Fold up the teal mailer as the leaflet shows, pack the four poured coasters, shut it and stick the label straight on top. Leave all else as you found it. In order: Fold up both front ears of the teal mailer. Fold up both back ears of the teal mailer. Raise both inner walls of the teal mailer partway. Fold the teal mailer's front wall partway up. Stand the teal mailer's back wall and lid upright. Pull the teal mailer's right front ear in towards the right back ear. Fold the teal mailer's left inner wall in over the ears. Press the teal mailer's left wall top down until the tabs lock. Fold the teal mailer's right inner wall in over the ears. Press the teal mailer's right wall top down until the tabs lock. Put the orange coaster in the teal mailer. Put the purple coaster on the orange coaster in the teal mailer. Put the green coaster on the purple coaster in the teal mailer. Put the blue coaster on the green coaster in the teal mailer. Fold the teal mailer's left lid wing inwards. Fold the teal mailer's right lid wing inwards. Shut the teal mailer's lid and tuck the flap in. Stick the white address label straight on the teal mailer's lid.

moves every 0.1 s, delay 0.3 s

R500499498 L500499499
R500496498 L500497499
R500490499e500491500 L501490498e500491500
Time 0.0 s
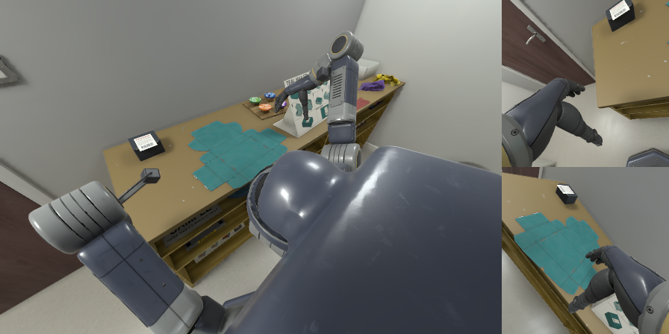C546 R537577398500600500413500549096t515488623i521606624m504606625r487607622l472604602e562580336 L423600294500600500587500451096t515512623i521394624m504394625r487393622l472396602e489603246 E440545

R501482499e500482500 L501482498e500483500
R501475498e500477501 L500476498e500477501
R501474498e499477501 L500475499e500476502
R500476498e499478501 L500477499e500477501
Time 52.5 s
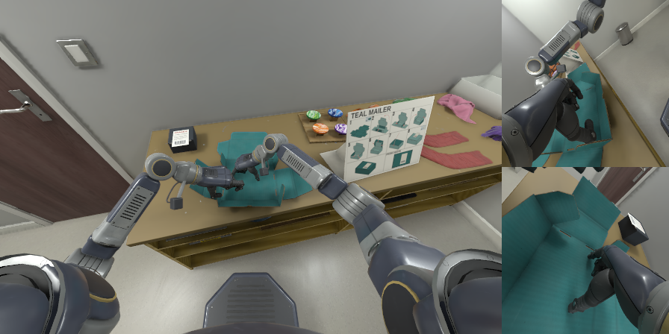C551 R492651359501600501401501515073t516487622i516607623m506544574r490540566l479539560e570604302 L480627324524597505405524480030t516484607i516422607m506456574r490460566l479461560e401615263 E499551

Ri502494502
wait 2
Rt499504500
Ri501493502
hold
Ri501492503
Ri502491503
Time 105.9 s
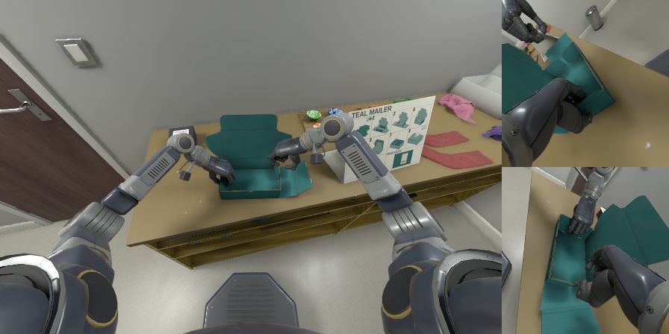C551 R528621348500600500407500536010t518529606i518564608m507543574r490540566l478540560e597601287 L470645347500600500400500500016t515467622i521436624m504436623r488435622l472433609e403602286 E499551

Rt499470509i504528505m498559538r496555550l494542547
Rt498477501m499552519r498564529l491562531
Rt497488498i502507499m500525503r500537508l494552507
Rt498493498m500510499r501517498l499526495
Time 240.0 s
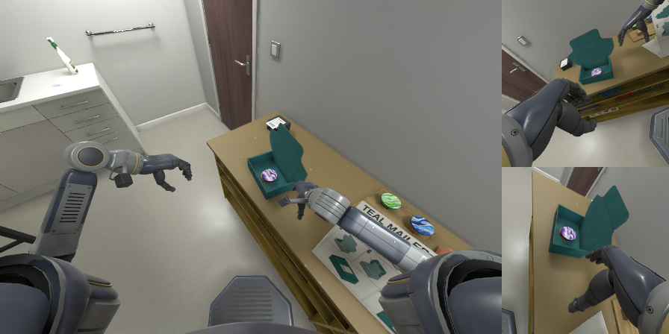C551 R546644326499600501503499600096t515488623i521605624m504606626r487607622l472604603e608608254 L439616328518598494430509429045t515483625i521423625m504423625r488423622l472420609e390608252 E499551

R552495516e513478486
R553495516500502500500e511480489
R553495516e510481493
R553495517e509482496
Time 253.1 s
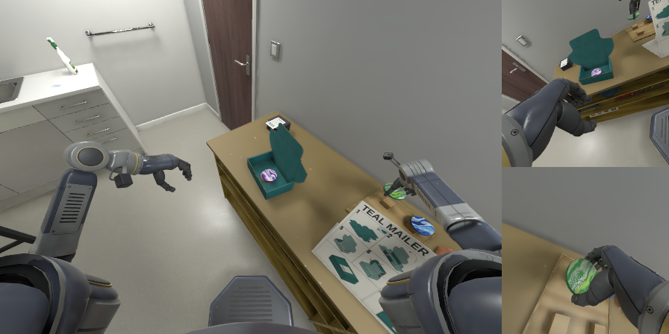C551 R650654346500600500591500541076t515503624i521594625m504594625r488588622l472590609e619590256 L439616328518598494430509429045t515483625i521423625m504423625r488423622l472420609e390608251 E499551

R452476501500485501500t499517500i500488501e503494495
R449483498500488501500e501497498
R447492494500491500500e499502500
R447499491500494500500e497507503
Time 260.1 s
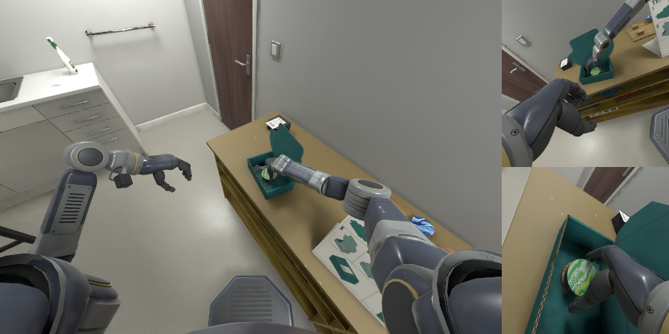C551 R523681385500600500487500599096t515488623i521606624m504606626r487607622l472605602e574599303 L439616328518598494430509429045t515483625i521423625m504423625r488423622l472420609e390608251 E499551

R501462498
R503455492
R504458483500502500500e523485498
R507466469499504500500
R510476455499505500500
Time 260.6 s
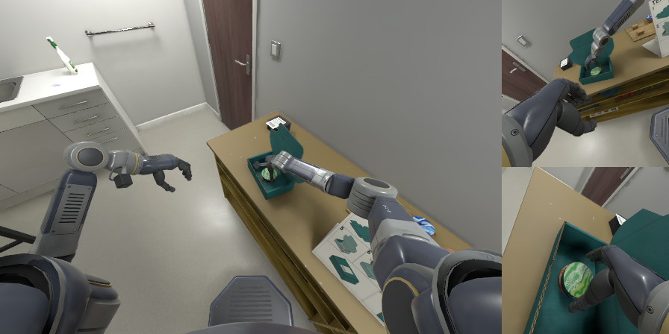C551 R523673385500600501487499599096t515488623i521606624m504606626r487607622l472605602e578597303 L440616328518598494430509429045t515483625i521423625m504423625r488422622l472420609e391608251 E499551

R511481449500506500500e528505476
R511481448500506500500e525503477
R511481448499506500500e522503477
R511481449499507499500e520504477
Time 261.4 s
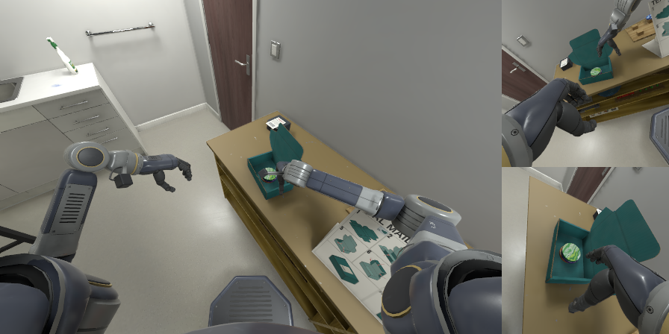C551 R531650351500600501502499600096t515488623i521606624m504606626r487607622l472605602e601596287 L439616328518598494430509429045t515483625i521423625m504423625r488422622l472420609e390608251 E499551

R534488470499506500500e523491466
R546494488499505500500e526484460
R552499502499504500500e524480459
R553502511499503500500e519480463
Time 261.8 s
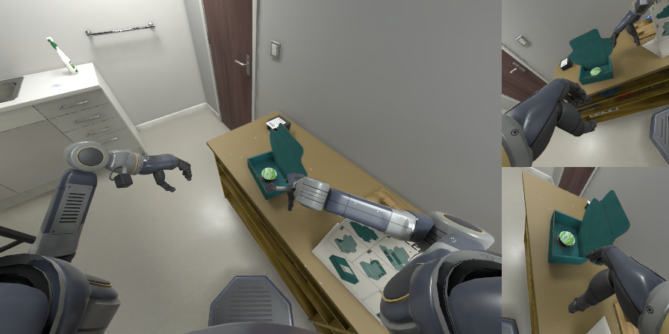C551 R538641330500600501512499599096t515488623i521606624m504606626r487607622l472605602e609596275 L439616328518598494430509429045t515483625i521423625m504423625r488422622l472420609e390608251 E499551

R553503515499503500500e515481469
R553502515500503500500e511481474
R553502514500503499500e509483477
R552502514500503499500e507485482
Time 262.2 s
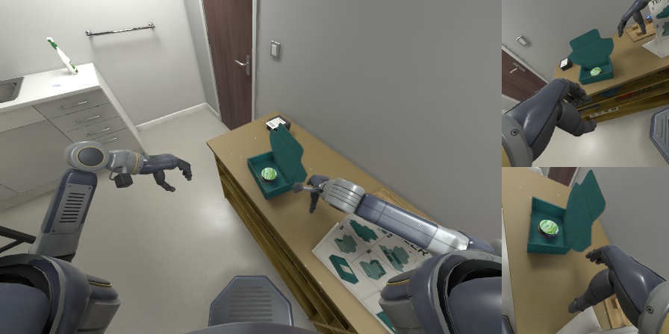C551 R558640330500600500518500598096t515488623i521606624m504606626r488607622l472605602e619588258 L439616328518598494430509429045t515483625i521423625m504423625r488422622l472420609e390608252 E499551

R552502514501503500500e505486486
R552502514501503500500e504486491
R552502514500503500500e503488496
R552502514500503500500e503488499
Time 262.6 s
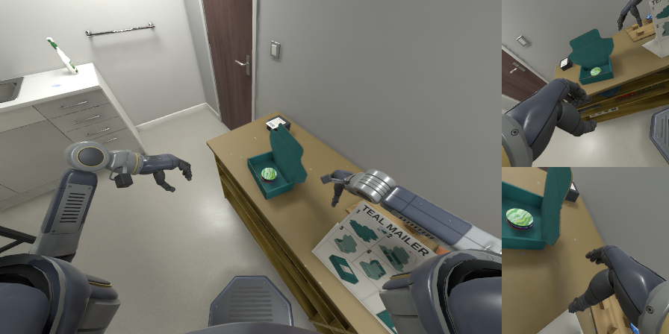C551 R581642337500600500522500597096t515488623i521606624m504606626r488607622l472605602e623580248 L439616328518598494430509429045t515483625i521423625m504423625r488422622l472420609e390608251 E499551

R552502514501503500500e502490503
R552501515501503500500
R551501514500503499500
R551502513500503499500
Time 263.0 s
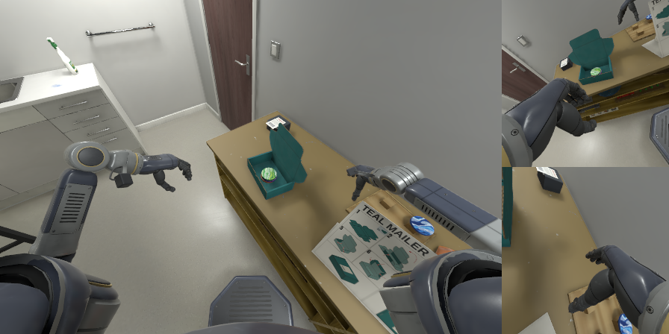C551 R607643344500600500527500596096t515488623i521606624m504606626r488607622l472605602e625573246 L439616328518598494430509429045t515483625i521423625m504423625r488422622l472420609e390608251 E499551

R552504509500504500500e499501511
R552506503501506500500e499503509
R549510490501510499500e499506500
R545515478500514499500e499508493
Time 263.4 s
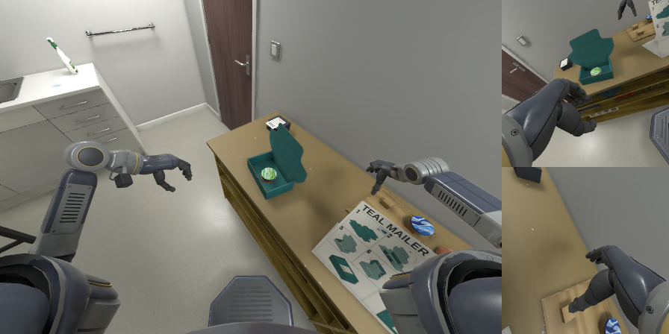C551 R627644350500600500531500595096t515488623i521606624m504606626r487607622l472605602e625573249 L439616328518598494430509429045t515483625i521423625m504423625r488422622l472420609e390608251 E499551

R541517469500516499500e499508486
R537518465500516500500e498508482
R536519463500517500500e498508484
R536519464500517499500e498509488
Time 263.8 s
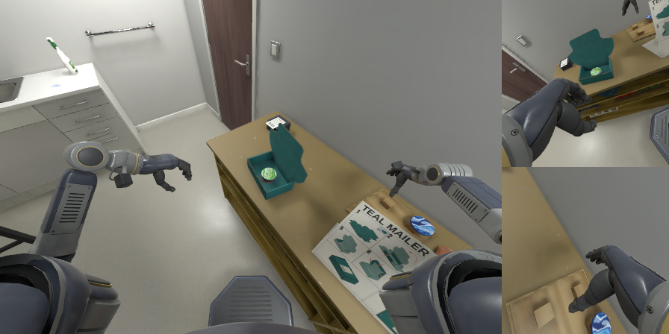C551 R649649347500600500544500590096t515488623i521606624m504606626r487607622l472605602e624575249 L439616328518598494430509429045t515483625i521423625m504423625r488422622l472420609e390608251 E499551

R536519464500517499500e497510489
R536519464500517500500e497510493
R535519464500517500500e497509496
R533517466500515499500
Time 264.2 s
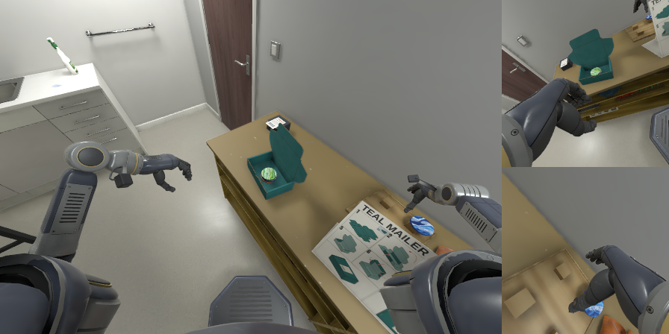C551 R667658330500600500568500574096t515488623i521606624m504606626r488607622l472605602e623580241 L439616328518598494430509429045t515483625i521423625m504423625r488422622l472420609e390608252 E499551

R520510478500509499500
hold
hold
R499498500500500500500
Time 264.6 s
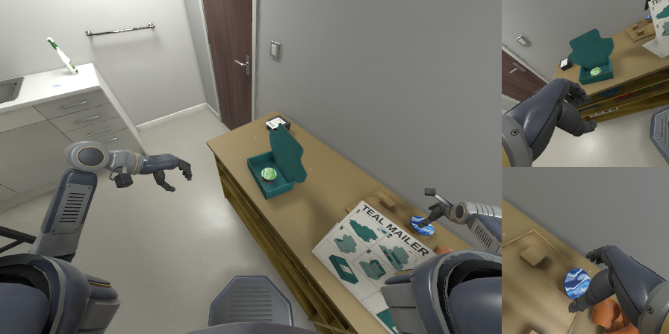C551 R682666316500600500583500556096t515488623i521606624m504606626r487607622l472605602e622583239 L439616328518598494430509429045t515483625i521423625m504423625r488423622l472420609e390608252 E499551

hold
hold
R499499500
hold
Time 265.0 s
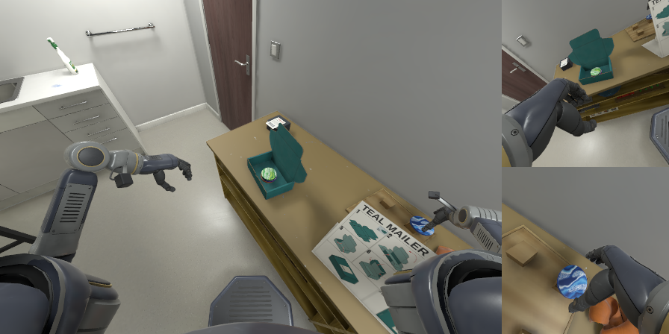C551 R682667315500600500584500555096t515488623i521606624m504606626r488607622l472605602e622583239 L439616328518598494430509429045t515483625i521423625m504423625r488422622l472420609e390608252 E499551

R499504499500501500500
R499514498500503500500
R499520498500503500500
R500520498500503500500
R500517499
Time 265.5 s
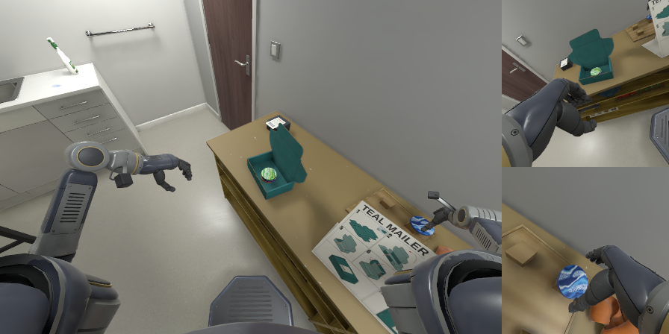C551 R682669315500600500585500553096t515488623i521606624m504606626r488607622l472605602e621585241 L439616328518598494430509429045t515483625i521423625m504423625r488422622l472420609e390608252 E499551

R499514499500501499500
R499509498
hold
R500499499
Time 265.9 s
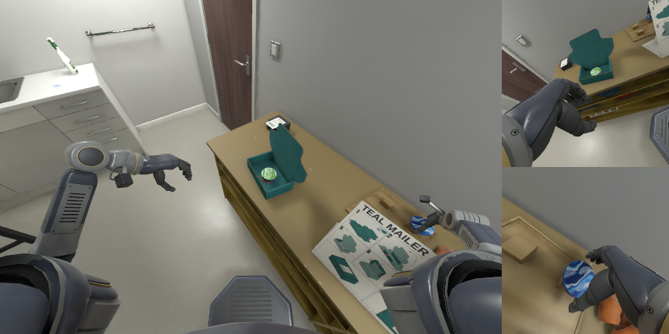C551 R682677315500600500586500551096t515488623i521606624m504606626r488607622l472605602e619590244 L439616328518598494430509429045t515483625i521423625m504423625r488422622l472420609e390608251 E499551

hold
Rt500510502i500495502m500495500r500495500l500497502
hold
Rt500509501l500497502
Rt500505500i500496500m500496500r500496500l500496502
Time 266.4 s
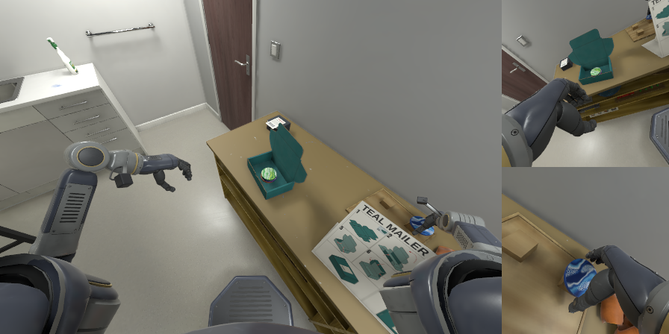C551 R683679315500600500586500551096t515488623i521606624m504606626r488607622l472605602e619591245 L439616328518598494430509429045t515483625i521423625m504423625r488422622l472420609e390608252 E499551

Rt500504500i500496500m500496500r500496500
Rt500505500m500496500r500496500l500497502
Rt500505500i500497500m500495500r500496500
Rt500505500i500496500m500495500r500496500l500498501
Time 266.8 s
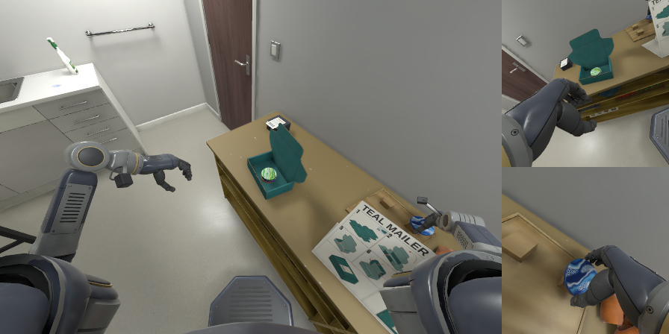C551 R683678315500600500586500551086t515499624i521599626m504600626r488600622l472600605e619590245 L439616328518598494430509429045t515483625i521423625m504423625r488422622l472420609e390608252 E499551

Rt500501500i500501500m500495500r500496500l500495502
Rt500502500i500501500m500501500r500495500
Rt500509501i500497501m500499500
Rt500517500i500492501m500497500
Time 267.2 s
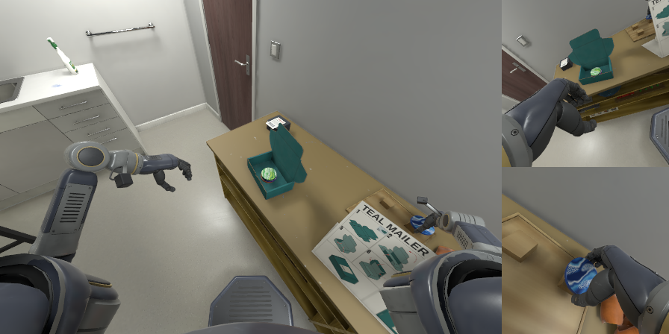C551 R683679315500600500586500551079t515502624i521596626m504595625r488595622l472596607e619590245 L439616328518598494430509429045t515483625i521423625m504423625r488422622l472420609e390608252 E499551

Rt501519500i500490501m500494500
hold
Ri500490501m500493500
hold
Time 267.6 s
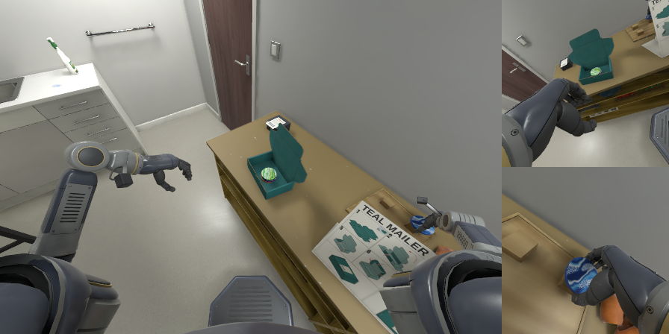C551 R683678315500600500586500551076t515505625i521597626m504596625r488591622l473590609e619590245 L439616328518598494430509429045t515483625i521423625m504423625r488422622l472420609e390608252 E499551

hold
hold
hold
R498499500
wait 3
R499489499e504492497
R499477499e506485491
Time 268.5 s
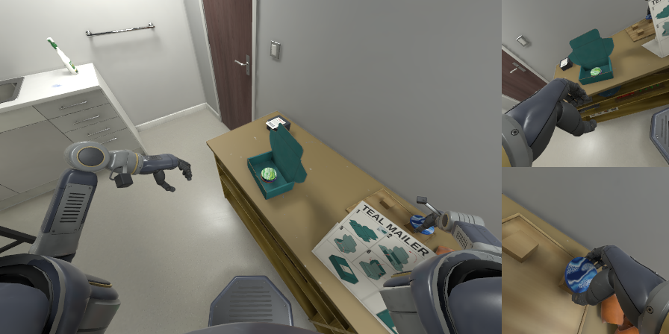C551 R682678315500600500586500551076t515505625i521597625m504595625r488591622l473591609e619590245 L439616328518598494430509429045t515483625i521423625m504423625r488423622l472420609e390608252 E499551

R495465501e508480486
R486460505e507478484
R473463511500499501500e506480488
R461470518500498501500e504484493
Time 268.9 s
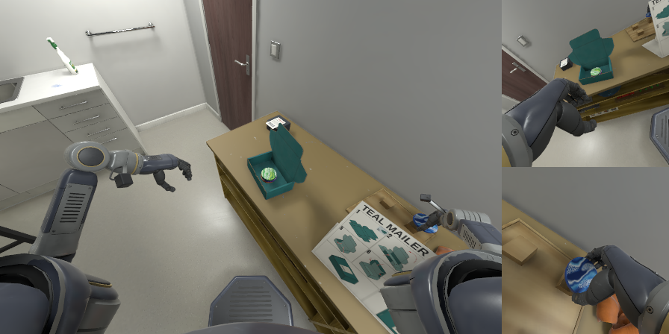C551 R682672315500600500586500551076t515505625i521597625m504595625r488591622l472591609e620587243 L439616328518598494430509429045t515483625i521423625m504423625r488422622l472420609e390608251 E499551

R454475521500498500500e503489497
R453475521500498500500e502492500
R454476521500498500500e502493505
R454476521500498500500e503491510
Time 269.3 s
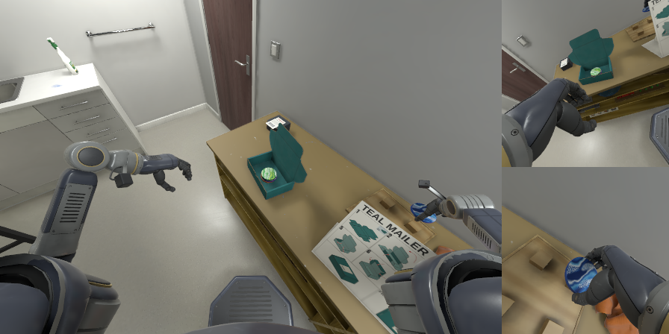C551 R669658321500600500585500552076t515505625i521597625m504595625r488591622l472591609e623579237 L439616328518598494430509429045t515483625i521423625m504423625r488422622l472420609e390608252 E499551

R453476521500498501500e503491514
R454476520500498501500e503490517
R453478520500497500500
R451480517500497500500
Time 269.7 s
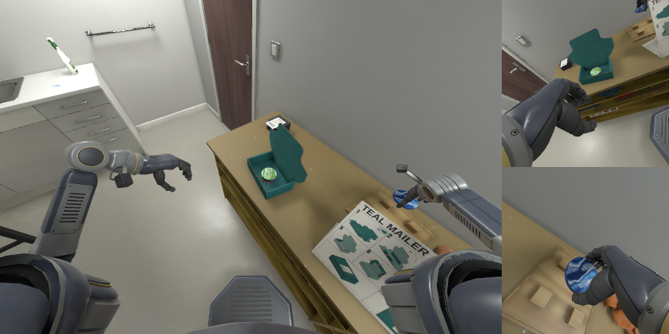C551 R649647331501600500584499554076t515505625i521597625m504595625r488591622l472591609e624575239 L439616328518598494430509429045t515483625i521423625m504423625r488422622l472420609e390608252 E499551

R448485512500497501500e500497519
R446492506500496501500e499499519
R445499500500495500500e498503517
R445504495500494500500e496508517
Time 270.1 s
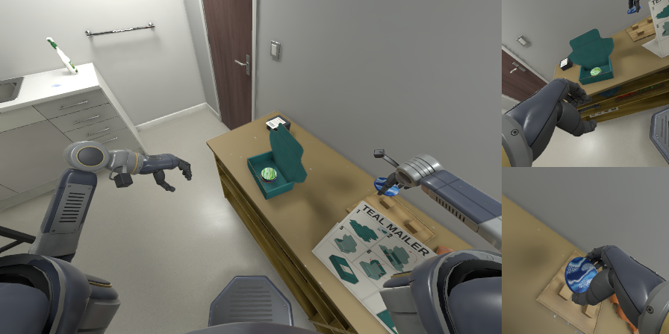C551 R628638339500600500582500558076t515505625i521597625m504595625r488591622l472591609e625572246 L439616328518598494430509429045t515483625i521423625m504423625r488422622l472420609e390608251 E499551

R445505494500494500500e495510519
R445505494500494500500e494511522
R445506493500494501500e492512524
R445506493500494501500e489513528
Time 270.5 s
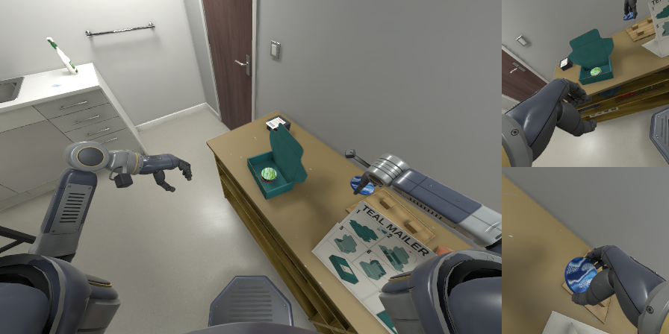C551 R605638339500600500577499564076t515505625i521597625m504595625r488591622l472591609e624573253 L439616328518598494430509429045t515483625i521423625m504423625r488422622l472420609e390608251 E499551

R445506493499494500500e486514533
R445506493499494500500e483515535
R445505494500494500500e479516536
R445505494500494500500e475516537
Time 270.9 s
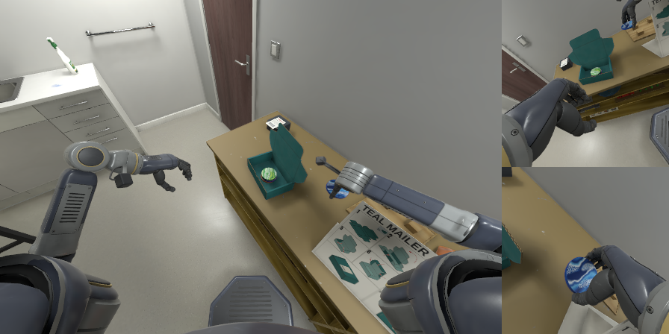C551 R581641336500600501571500570076t515505625i521597625m504595625r488591622l472591609e621579263 L439616328518598494430509429045t515483625i521423625m504423625r488422622l472420609e390608251 E499551

R445506493500494501500e471515537
R445506494500494501500
R446506497500493500500t500517499i499489501m501494500
R448508502500491500500e463511531
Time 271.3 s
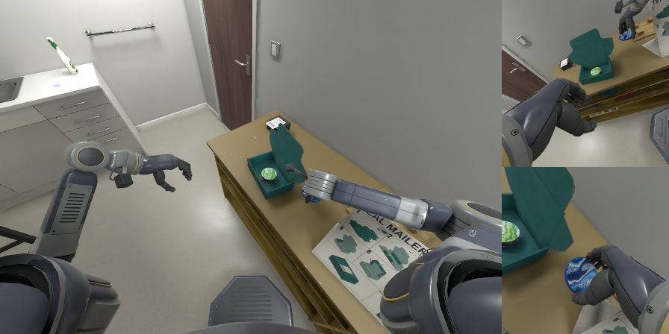C551 R557644334500600500565500576076t515505625i521597625m504595625r488591622l472591609e612586279 L439616328518598494430509429045t515483625i521423625m504423625r488422622l472420609e390608251 E499551

R458511517500487500500e471502525
R470514533500483501500e482495518
R483515543500481501500e492491512
R492515548501480501500e497490508
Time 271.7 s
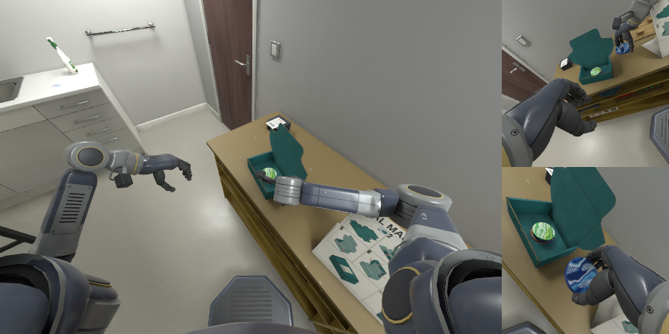C551 R534647334500600500555500584076t515505625i521596625m504595625r488591622l472591609e597592294 L440616328518598494430509429045t515483625i521423625m504423625r488422622l472420609e390608251 E499551

R497514550501480501500e496491507
R498514550501481500500e494492508
R497514550501481500500e490493510
R496515550501480501500e486495511
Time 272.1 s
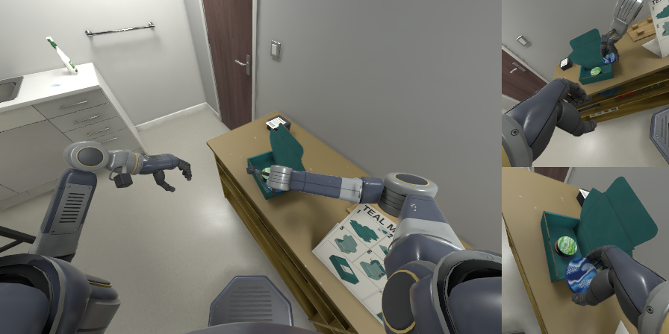C551 R526654353500600499529500596076t515505624i521597625m504595625r488591622l472591609e591589300 L439616328518598494430509429045t515483625i521423625m504423625r488422622l472420609e390608251 E499551

R497514550501480501500e481495513
R498513547501482501500e478496513
R500506530502489501500
R502500511
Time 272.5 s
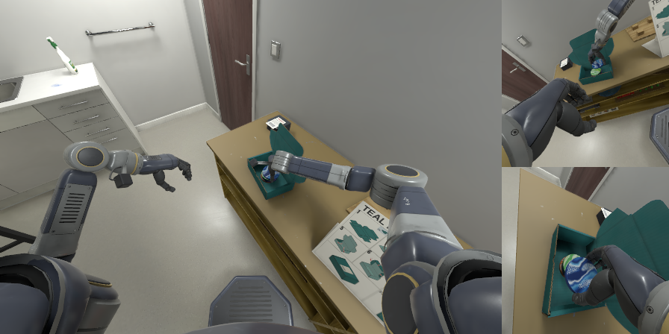C551 R523662374500600499500501600076t515505624i521597625m504595625r488591622l472591609e587586304 L439616328518598494430509429045t515483625i521423625m504423625r488422622l472420609e390608251 E499551

hold
hold
hold
hold
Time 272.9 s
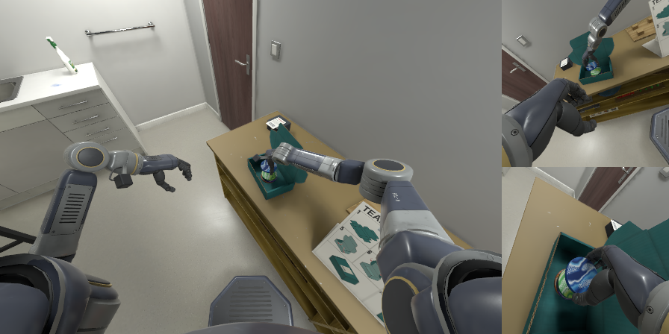C551 R522665385500600500487500599076t515505624i521597625m504595625r488591622l472591608e581585307 L440616327518598494430509429045t515483625i521423625m504423625r488423622l472420609e391608251 E499551

R502500500
R503500500
hold
Rt502517500
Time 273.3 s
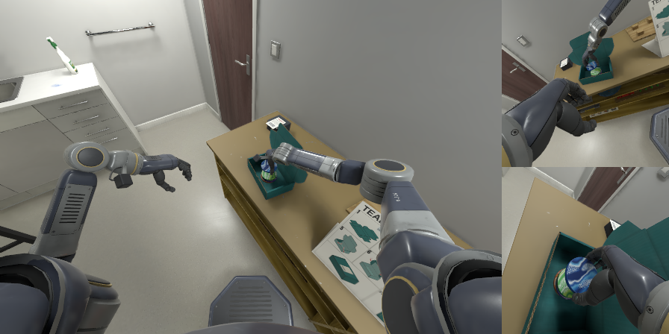C551 R523665385499600500487500599076t515505624i521597625m504595625r488591622l472591608e581585308 L439616328518598494430509429045t515483625i521423625m504423625r488422622l472420609e390608251 E499551

hold
hold
R500511499
R500522499
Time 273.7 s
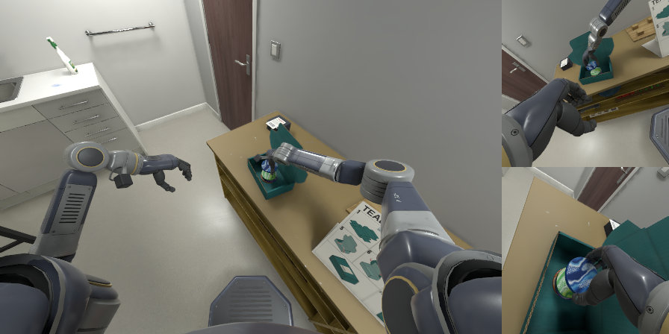C551 R523665385499600500487500599076t515505625i521597625m504595625r488591622l472591608e581585307 L439616328518598494430509429045t515483625i521423625m504423625r488422622l472420609e390608251 E499551

R501527498
R501524499
R500517499
R501510499t500513500i499492501m500495500l500501500
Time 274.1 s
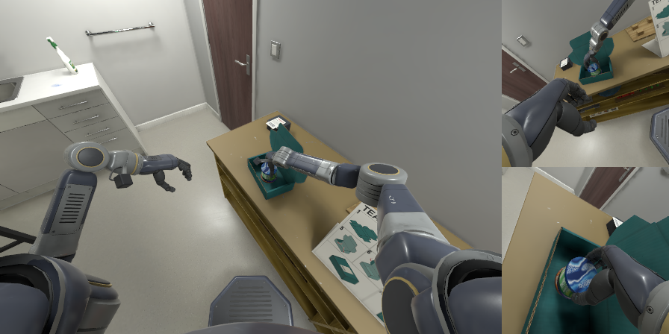C551 R523673385500600500487500599076t516505625i521597625m504595625r488591622l472591608e578590307 L439616328518598494430509429045t515483625i521423625m504423625r488422622l472420609e391608251 E499551

R500504498t500504500i500497500m500498500
Rt500499500i500501500m500501500r500501500
Rt500498500i500502500m500502500r500503500l500502499
Rt500497500i500503500m500504500r500504500l500503499
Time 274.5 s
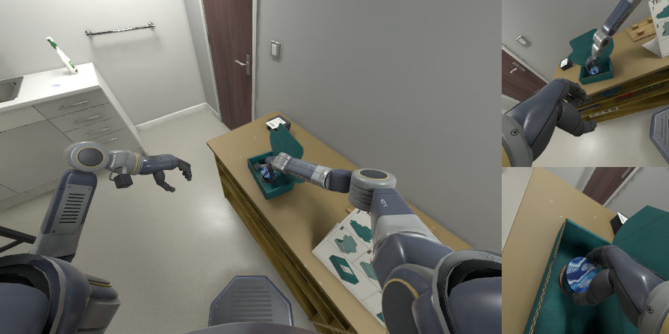C551 R523678385499600500487500599076t516505625i521597625m504595625r488591622l472592608e576593306 L439616328518598494430509429045t515483625i521423625m504423625r488423622l472420609e391608251 E499551

Rt500496500i500503500m500505500r500505500l500504498
Rt500486499i500505500m500509500r500510500l500511494
Ri500505500l500508496
Ri500504499r500508500l500507497
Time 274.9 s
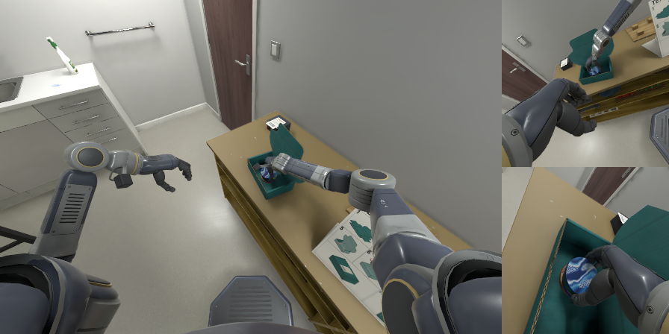C551 R523678385499600500487500599083t515501625i521600625m504598626r488594622l472594607e576593306 L439616328518598494430509429045t515483625i521423625m504423625r488422622l472420609e390608251 E499551

Rr500505500l499505497
hold
hold
hold
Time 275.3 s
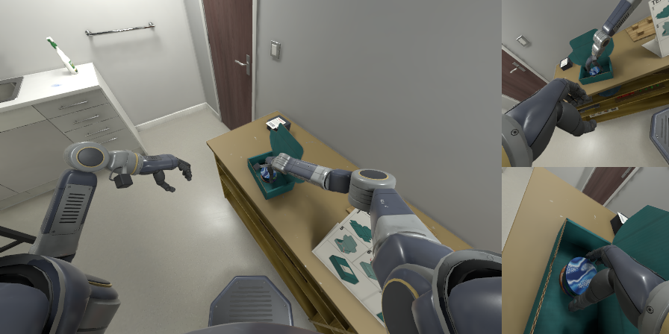C551 R523678385499600500487500599096t516489623i521604625m504606626r488604622l472602604e576593306 L439616328518598494430509429045t515483625i521423625m504423625r488422622l472420609e391608251 E499551

hold
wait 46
R500485498e504490504
R500470497e511482505
R500463494500498500500
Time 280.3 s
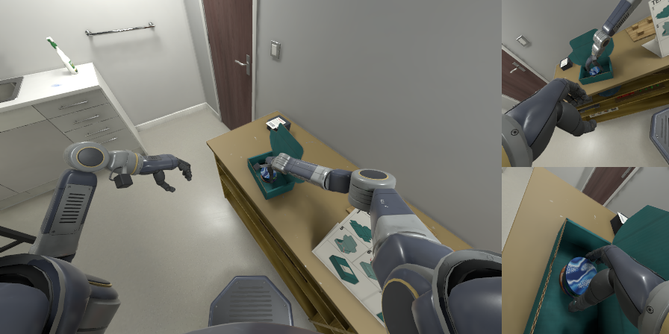C551 R523678385499600500487500599096t515488623i521604625m504606626r488607622l472604602e576593306 L439616328518598494430509429045t515483625i521423625m504423625r488422622l472420609e391608251 E499551

R498463487500495500500t500509502i500496501m500496500r500496500l500497502
R495465476500491500500t500517502i500488501m500488500r500488500l500492505
R493468466499487500500t499516501e525482493
R492470462499485500500t499511500i500493499m500489500r500490499e524480493
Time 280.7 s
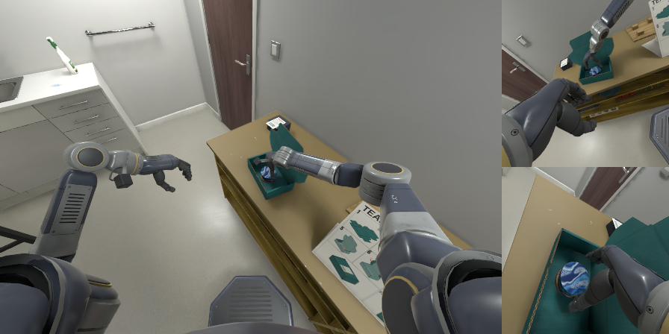C551 R523664382500600501484499599096t516490623i521603625m504606626r488606622l472604602e583585306 L439616328518598494430509429045t515483625i521423625m504423625r488423622l472420609e391608251 E499551

R491471461500485500500t500508499i500493499m500488500r500489500l501493503e522480492
R491471461500485500500t500511500i500491500m500488500r500489500l501492503
R491470461499485500500t500506500i500489500m500488500r500488500l501491502
R491470461499485500500t500504500i500490500m500495500r500490500l500489501
